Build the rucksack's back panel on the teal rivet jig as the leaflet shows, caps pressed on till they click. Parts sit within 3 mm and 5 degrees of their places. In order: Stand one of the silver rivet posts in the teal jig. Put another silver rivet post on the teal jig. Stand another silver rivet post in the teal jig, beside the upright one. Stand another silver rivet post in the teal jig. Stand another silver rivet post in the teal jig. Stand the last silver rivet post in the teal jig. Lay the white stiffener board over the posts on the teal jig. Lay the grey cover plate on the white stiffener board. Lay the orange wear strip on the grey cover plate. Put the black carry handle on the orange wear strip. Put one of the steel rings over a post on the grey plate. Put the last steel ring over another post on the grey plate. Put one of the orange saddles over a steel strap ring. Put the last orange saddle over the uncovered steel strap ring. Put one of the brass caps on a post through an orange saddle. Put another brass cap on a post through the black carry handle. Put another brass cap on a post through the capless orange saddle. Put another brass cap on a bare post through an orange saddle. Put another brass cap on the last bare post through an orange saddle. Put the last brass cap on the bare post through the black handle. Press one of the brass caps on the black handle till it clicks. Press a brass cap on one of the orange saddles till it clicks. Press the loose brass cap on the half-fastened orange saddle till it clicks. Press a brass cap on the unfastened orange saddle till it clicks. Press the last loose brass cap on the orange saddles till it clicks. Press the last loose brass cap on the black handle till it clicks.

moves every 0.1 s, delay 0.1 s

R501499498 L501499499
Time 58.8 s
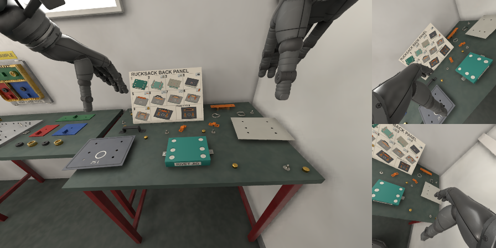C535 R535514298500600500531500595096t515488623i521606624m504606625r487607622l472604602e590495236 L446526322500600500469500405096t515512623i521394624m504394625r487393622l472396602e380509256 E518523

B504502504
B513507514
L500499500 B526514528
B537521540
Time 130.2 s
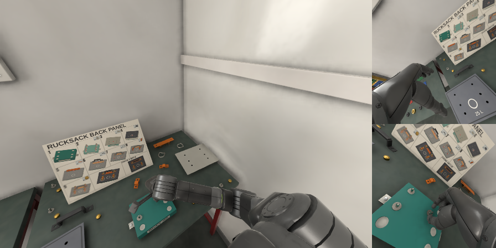C533 R463647319500600500438500578011t515528624i515565625m506543575r490540566l478540559e553625301 L371587262500600500557500418096t515512623i521394624m504394625r487393622l472396602e381525164 E465533

hold
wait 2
Rt500505500i500497500
hold
Ri500496500
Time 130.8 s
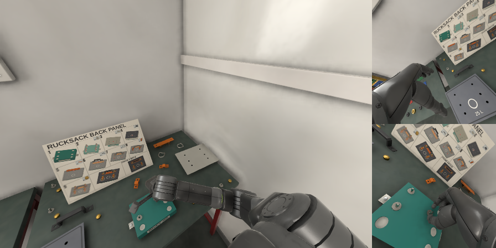C533 R463647319500600500438500578006t515532624i515563625m506543575r490540566l478540559e553625301 L371587262500600500557500418096t515512623i521394624m504394625r487393622l472396602e381525164 E465533

Rt500504500i500496500
Rt500504500i500496500
Rt500504500i501496500
Rt500504500i501496500
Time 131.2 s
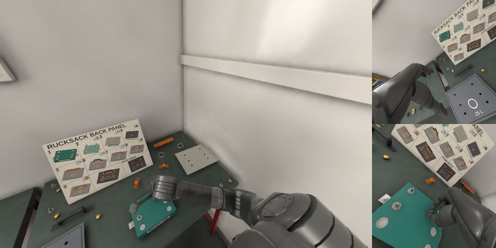C533 R463647319500600500438500578000t515536624i516558625m506543575r490540566l478540559e553625301 L371587262500600500557500418096t515512623i521394624m504394625r487393622l472396602e381525164 E465533

Rt500504500i501496500
Rt500501499i500499499
Rt500502499i500498499m500500498r500500498l501500499
Rt500504499i500496499m500500497r500500497l501500498
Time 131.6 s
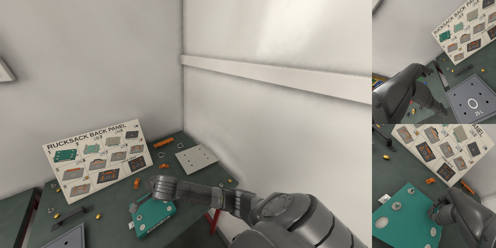C533 R463647320500600500438500578000t515537624i516557625m506543574r490540566l479539559e553625302 L371587262500600500557500418096t515512623i521394624m504394625r487393622l472396602e381525164 E465533

Rm500500497
Rm500500497r500500498l500500498
hold
hold
R501496500
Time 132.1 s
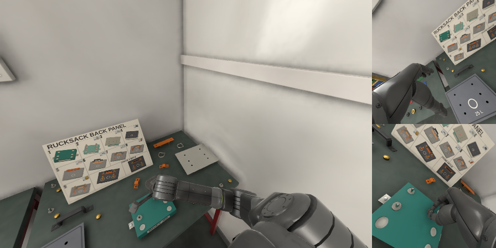C533 R463647320500600500438500578000t515537625i516556626m506544570r490540563l479540557e553625302 L371587262500600500557500418096t515512623i521394624m504394625r487393622l472396602e381525164 E465533

R501491501
R502486505
R505483509
R509484517
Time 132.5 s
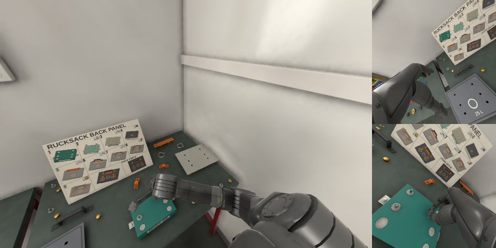C533 R463644320500600500438500578000t515537625i516557626m506544570r490540563l479540556e552624303 L371587262500600500557500418096t515512623i521394624m504394625r487393622l472396602e381525164 E465533

R511488522
R510496519
R506503512
R503505505
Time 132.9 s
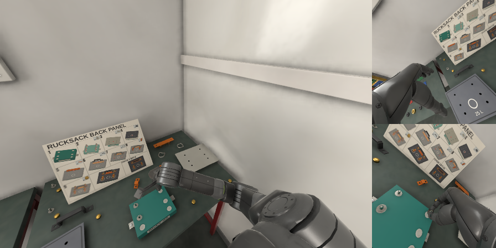C533 R467640327500600500438500578000t515538625i516557626m506544570r490540563l479540556e556621306 L371587262500600500557500418096t515512623i521394624m504394625r487393622l472396602e381525164 E465533

hold
hold
hold
hold
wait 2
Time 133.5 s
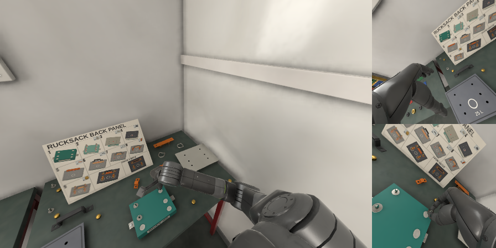C533 R467641328500600500438500578000t515538625i516557626m506544570r490540563l479540556e556621306 L371587262500600500557500418096t515512623i521394624m504394625r487393622l472396602e381525164 E465533

R502504500500500502500
R503509499
R503511500500500502500
R502511500
R501509501
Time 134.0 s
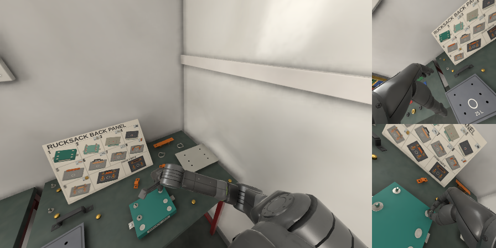C533 R467644328498600500438499578000t515538625i516557626m506544570r490540563l479540556e559622304 L371587262500600500557500418096t515512623i521394624m504394625r487393622l472396602e381525164 E465533

R501508500e503499500
R501506501
R501504501
hold
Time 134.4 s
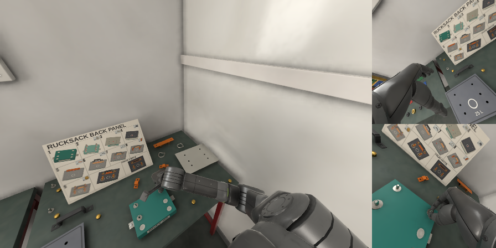C533 R468647328498600500438499578000t515538625i516557626m506544570r490540563l479540556e560622304 L371587262500600500557500418096t515512623i521394624m504394625r487393622l472396602e381525164 E465533

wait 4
Rt500502499i500498499
Rt500501500i500499500
Rt500499500i500501500
Rt500498500i500502500
Rt500497500i500503500
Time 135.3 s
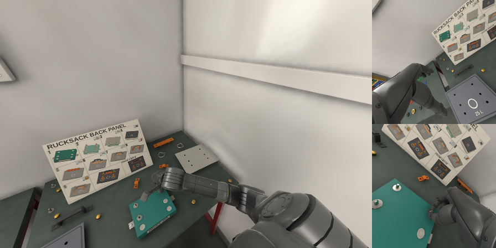C533 R467648328498600500438499578000t515536625i516557626m506544570r490540563l479540556e560622303 L371587262500600500557500418096t515512623i521394624m504394625r487393622l472396602e381525164 E465533

Rt500497500i499503500
Rt500493500i499507500m500500502r500500501l500500501
Rr500500502l500500502
Rm500500502
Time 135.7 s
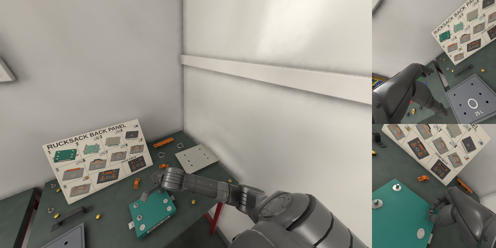C533 R467648328498600500438499578007t515531625i515562626m506544571r490540563l478540557e560622303 L371587262500600500557500418096t515512623i521394624m504394625r487393622l472396602e381525164 E465533

Rm500500502r500500502l500500502
hold
Rr500500501
R501497500m500500501
R501492500
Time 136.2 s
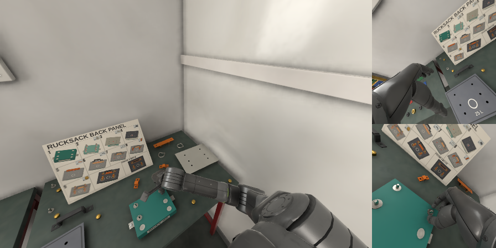C533 R467648328498600500438499578011t515529625i515565626m506544574r490540566l478539559e560622303 L371587262500600500557500418096t515512623i521394624m504394625r487393622l472396602e381525164 E465533

R505487505500503500500
R512485515501508501500
R521485523502515502500
R529487526503523503500
